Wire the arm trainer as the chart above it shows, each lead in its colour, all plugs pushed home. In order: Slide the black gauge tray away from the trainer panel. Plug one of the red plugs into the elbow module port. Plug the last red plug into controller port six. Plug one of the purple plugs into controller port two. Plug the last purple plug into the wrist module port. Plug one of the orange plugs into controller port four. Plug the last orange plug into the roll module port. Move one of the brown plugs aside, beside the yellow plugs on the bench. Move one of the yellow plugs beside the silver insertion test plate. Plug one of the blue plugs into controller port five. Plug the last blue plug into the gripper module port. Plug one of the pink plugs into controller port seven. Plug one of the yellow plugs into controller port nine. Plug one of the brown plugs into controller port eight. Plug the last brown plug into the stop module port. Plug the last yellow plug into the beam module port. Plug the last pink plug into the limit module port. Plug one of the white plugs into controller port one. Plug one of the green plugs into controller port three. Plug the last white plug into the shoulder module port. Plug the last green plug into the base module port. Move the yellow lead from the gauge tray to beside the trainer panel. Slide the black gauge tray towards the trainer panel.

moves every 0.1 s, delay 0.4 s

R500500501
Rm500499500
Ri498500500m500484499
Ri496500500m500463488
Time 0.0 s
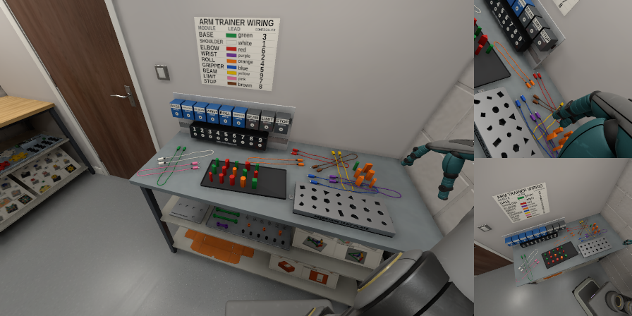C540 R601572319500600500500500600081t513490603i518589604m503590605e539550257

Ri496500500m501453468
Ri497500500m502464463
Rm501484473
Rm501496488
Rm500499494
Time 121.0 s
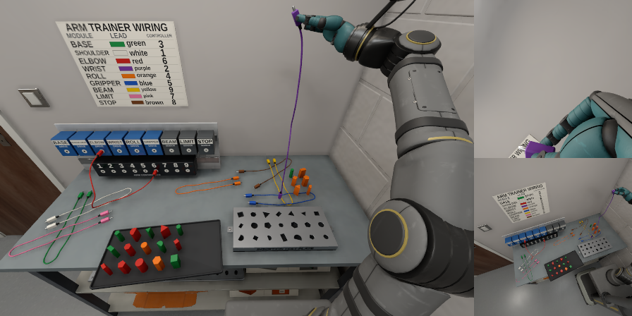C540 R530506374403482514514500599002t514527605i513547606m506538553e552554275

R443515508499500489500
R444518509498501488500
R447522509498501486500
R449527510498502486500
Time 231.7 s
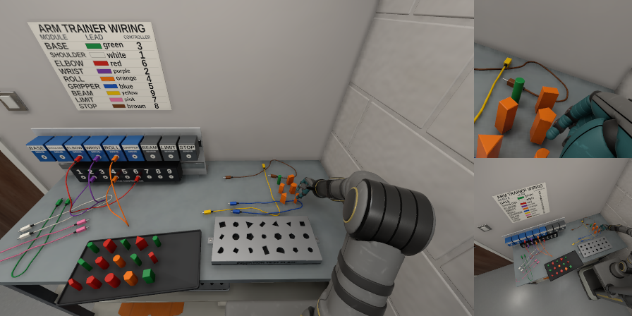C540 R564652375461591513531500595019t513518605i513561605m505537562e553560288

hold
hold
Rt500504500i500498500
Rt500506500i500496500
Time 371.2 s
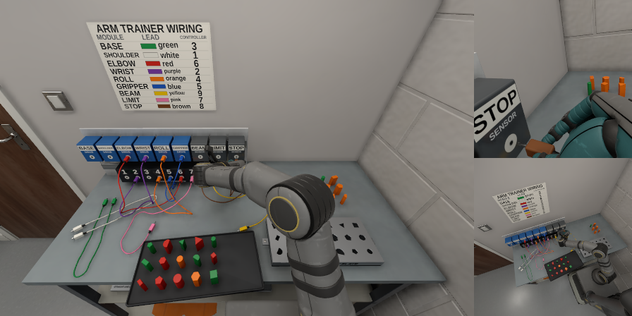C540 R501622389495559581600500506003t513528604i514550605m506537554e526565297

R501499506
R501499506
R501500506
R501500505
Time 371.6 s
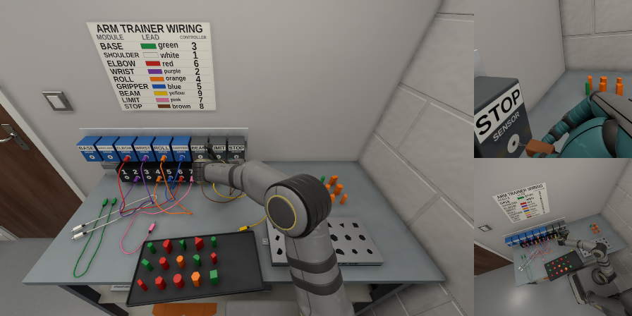C540 R501622391497562578600500504003t513528604i514550605m506537554e525567298

hold
hold
hold
Rt501507498i501491497
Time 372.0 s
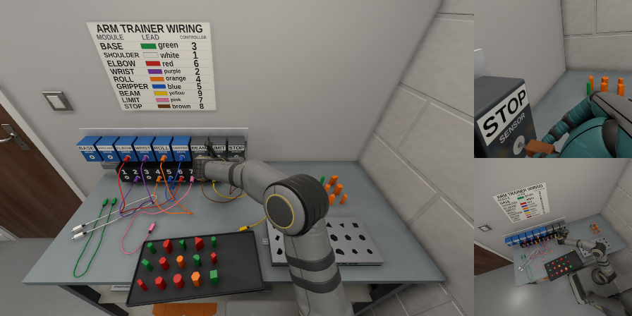C540 R501622392497562578600500504003t513528604i514550605m506537554e525567299

R501501502t502513496i502486495
R500501504t502518494i503482492
R500501507t502511497i502489496m500501499
R500500508t502513496i502487495
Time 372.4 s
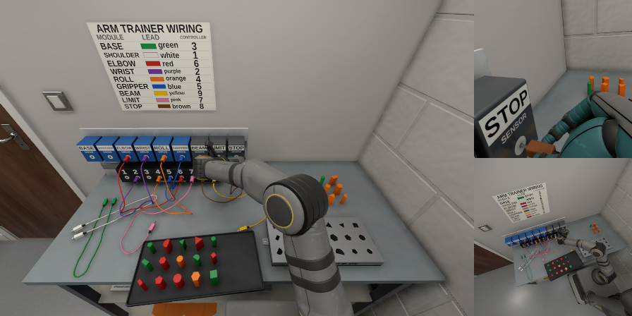C540 R501622393497562578600500504003t513528604i513549605m506537554e525567300

R499500509t503515494i502485493
R499501509t503518493i503482492
R499501509t504520492i504480491m500500499
R500502509t504521491i504478489
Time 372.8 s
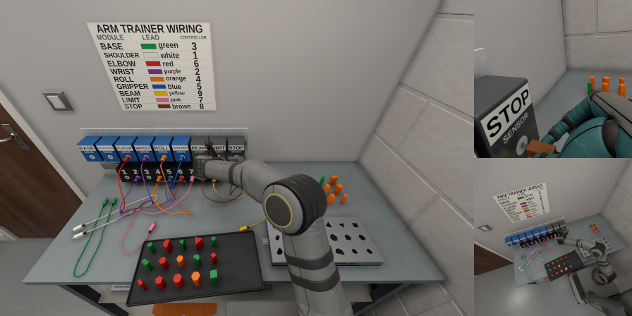C540 R501622394497562578600500504002t513528604i514549605m506538554e525568301

R500502509
R500502509
R499501509
hold
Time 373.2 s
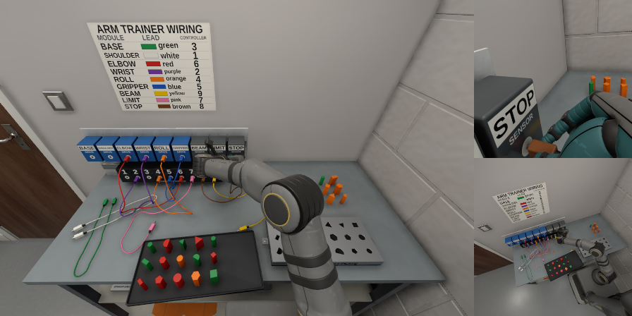C539 R500622396497563578600500503002t512529604i514549605m506538553e524569302

hold
R500501505
hold
hold
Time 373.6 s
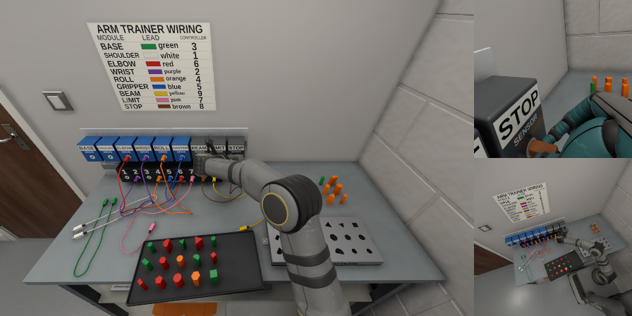C539 R500622397497563578600500503001t511530603i513549605m506538553e524570303

hold
R501500502
R502500499t506520492
R502500498
R502499498
R501499498
Rt504518493i503481492
R501499500t504516494i503484493
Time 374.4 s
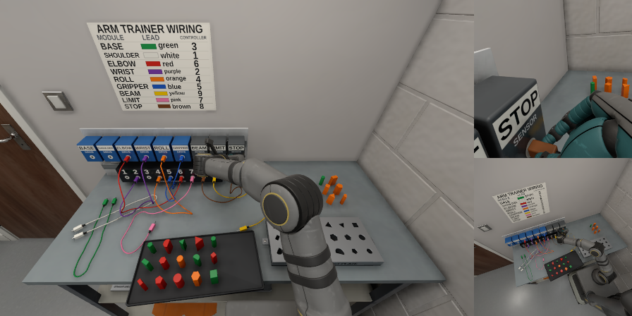C540 R501623396497562578600500504002t513529604i514549605m506538553e525569301

R501499501t504518493i503482492
Rt503520492i502479490
Rt503521491i501477488
Rt503518493i503481491
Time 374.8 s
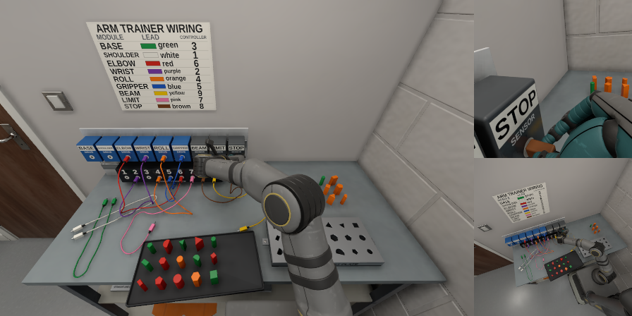C540 R501623395497562578600500504002t514529604i516549605m506538553e525569301

Rt503511496i502488495
Rt503509498i501491497
Rt503511497i501488496
Rt501506498i501494498
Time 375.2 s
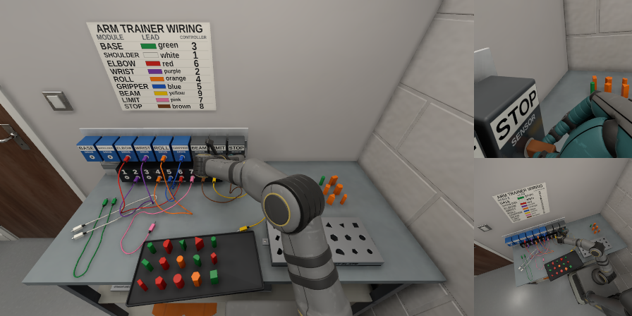C540 R501623396497562578600500504002t514529604i514548605m506538552e525569301

Rt500501500i501500500
Rt500499500i501501500
Rt500499500i500501500
R501500501t501498499i500502499
Rt501498500i500502500
Rt500495500i500506500m500499504
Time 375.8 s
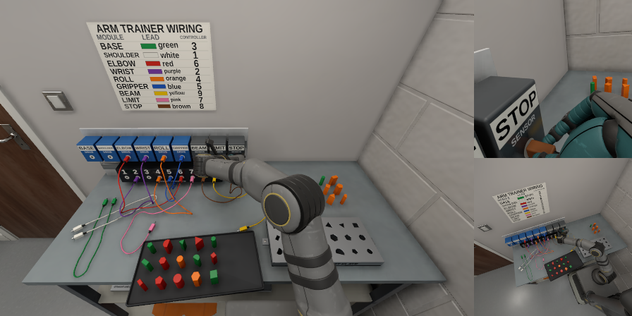C540 R501622396497562578600500504004t513527604i514550605m506538552e525569301

Ri499505500m500498506
Ri499504500m499499507
Rm499500505
Rm500500502
Rm500500502
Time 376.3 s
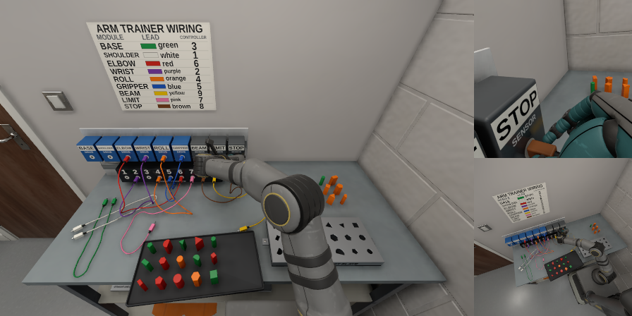C540 R501623396497562578600500504008t514524604i514553605m506538553e525569301

Rm500500502
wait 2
R502490494
R504480487502499499500
R513474473510495494500
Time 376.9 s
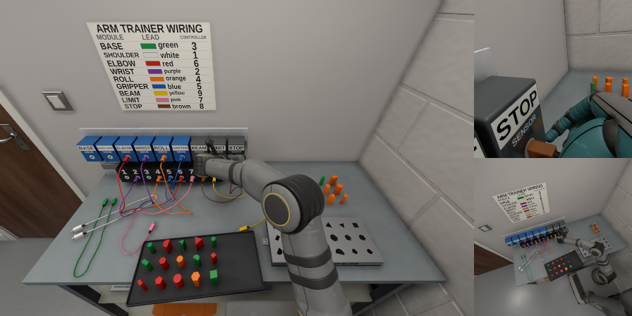C540 R501623396497562578600500504013t513521604i513557605m505536562e525569301

R525476465517489488500
R543486468519482482500
R557499479515475477500
R565517495506472475500
R564532505498469475500
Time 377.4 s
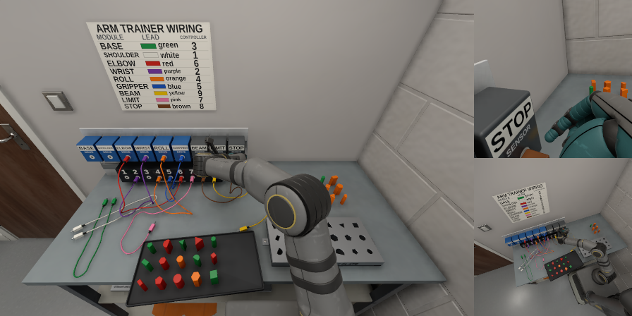C540 R502618392497560580600498505013t513521604i513557605m505536562e526565297

R551543506495466481500
R534548499494462489500
R514548484491459500500
R499546469487459508500
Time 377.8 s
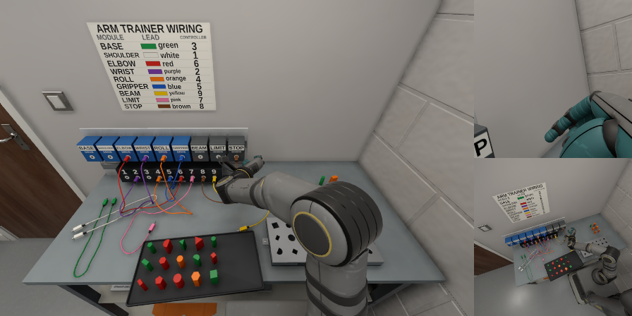C540 R520616385486547587590469530013t513521604i513557605m505536562e534555282

R489542457483459512500
R485539451481460512500
R482537451481459510500
R481536454482458507500
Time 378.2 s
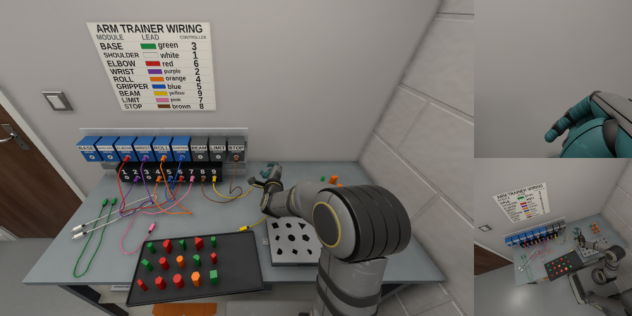C540 R529631383458555572565463566013t513521604i513557605m505536562e542556284

R481534459485457502500
R483532465489456497500
R485528472493458493500
R486524478497461490500
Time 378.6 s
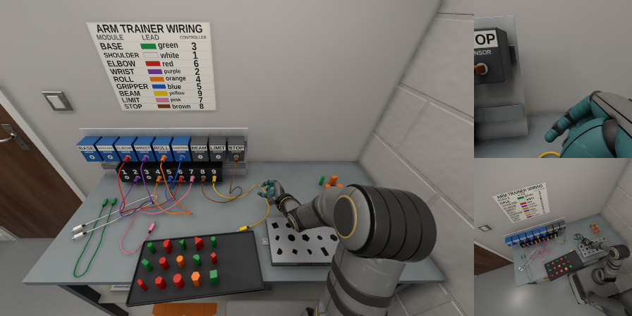C540 R523644367427559535532486593013t513521604i513557605m505536562e549557285

R488518484499468490500
R491513489501476492500
R494507494501485495500
R497503497
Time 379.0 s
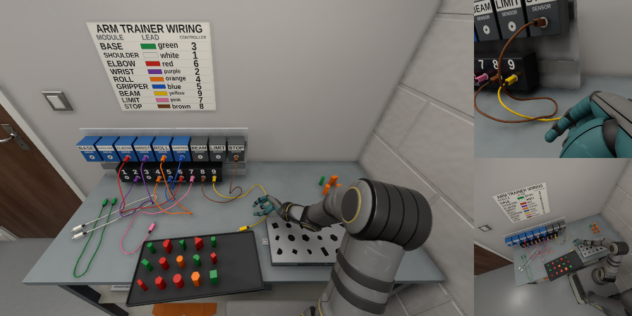C540 R517655354423563491486498599013t513521604i513557605m505536562e554562292

hold
hold
hold
hold
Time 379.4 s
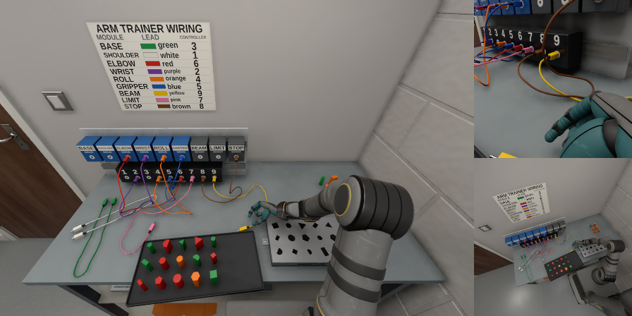C540 R515659349434570472461500592013t513521604i513557605m505536562e554565295

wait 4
R498502499501500498500
R497505498502500495500e501498497
R496509498503500493500e500498498
R497511498503500493500e500500499
R496512498502500495500
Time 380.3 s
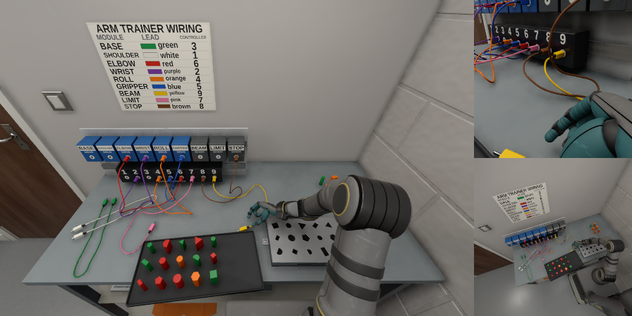C540 R515660349435570471460500591013t513521604i513557605m505536562e553565295

R494511499501500497500
R492508501501499498500
R491504504
R491502509500497499500
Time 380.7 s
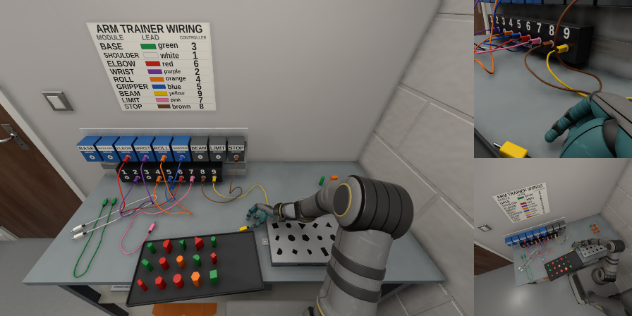C540 R513663349440575473459500591013t513521604i513557605m505536562e553564295

R491501512500496500500t499500500
R492501515500495500500i500501500
R493500515500496501500i499502501
R498498511499496502500i499502501
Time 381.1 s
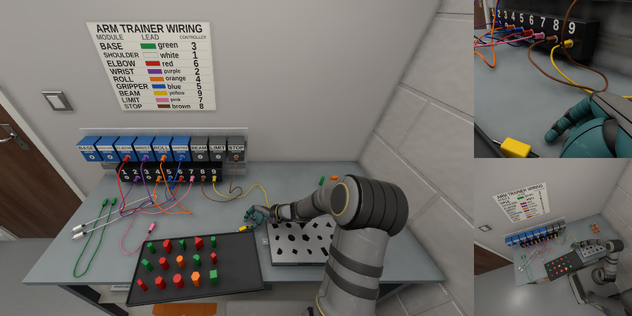C540 R511665350442577473458500591013t514521604i513557605m505536562e553565297

R502495505498496504500t498501501i499502501
R507493501497496506500t499501500i499502500
R509491500496497507500i500500499
R510491500495497508500
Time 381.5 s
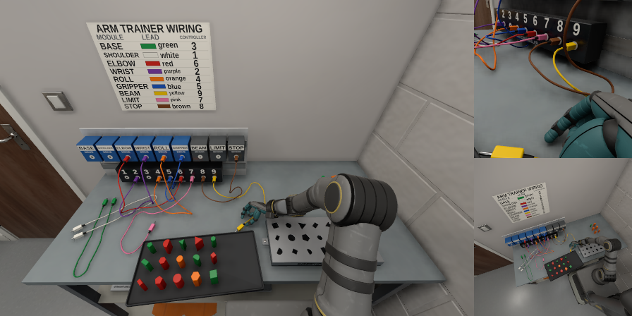C540 R508665353443576470454500589013t514520604i513556605m505536562e552567299

R509491500495498507500
R507494500497498505500
hold
R501498500
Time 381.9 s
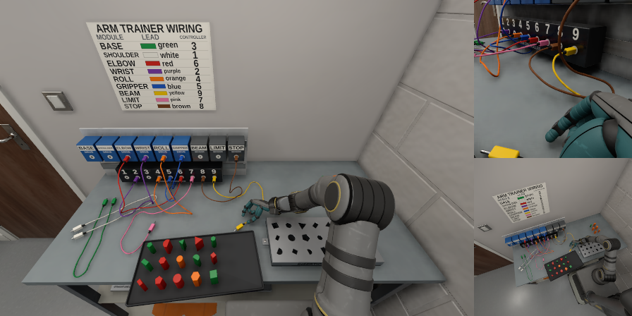C540 R511662354439571465450500587013t512521604i513558605m505536562e554569301

R500499500
hold
hold
R492500494499497501500
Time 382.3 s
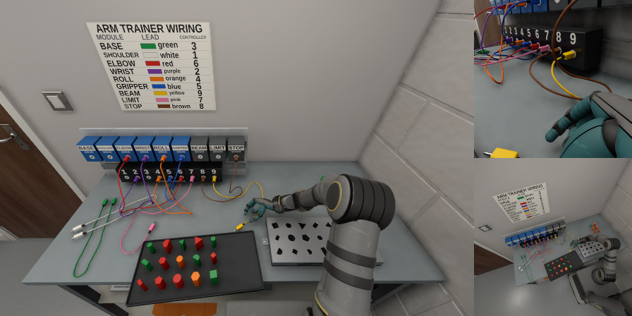C540 R512660354436567462449500586013t512521604i513558605m505536562e555570302

R485501489499493501500
R478504484499490501500
R479507484499490501500
R483511487
R489513492500496501500
R495510496
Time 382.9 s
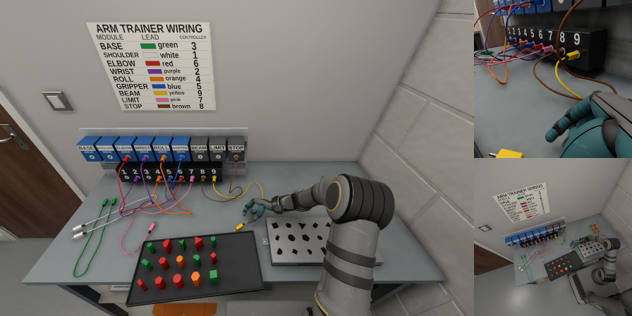C540 R510660352437566460446500584013t512521604i513558605m505536562e554570302

hold
hold
hold
Rt500499500
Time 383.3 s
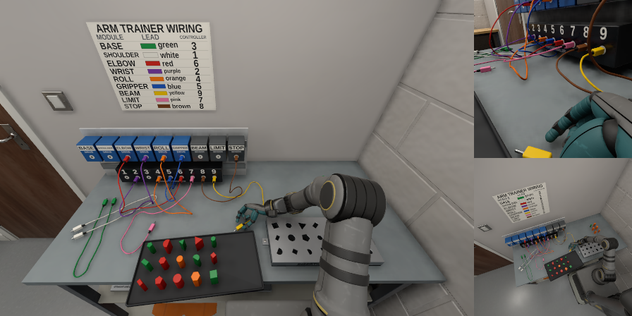C540 R504663348440566454439500579013t512521604i513558605m505536562e553572304

Rt500502500i500499500
Rt500504500i500497500
hold
Rt500504500i500496500
Rt499503500i500496500
Rt499503500
Rt499504500i500496500
